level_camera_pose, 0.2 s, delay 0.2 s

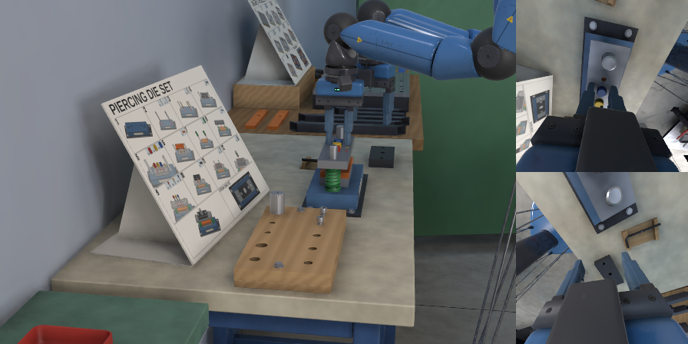R 250 381 1724, 0 100 0, -88 0 47, 70. L 167 398 1600, -1 100 0, 98 1 -19, 28. Base. Camera 513, 0 28 96, 100 1 0
R562595681500600500412500547070 L542600650499600500598501481028 B500500500

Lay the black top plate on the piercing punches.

R566599688500600500408500540076 L542594649499600500598501482028
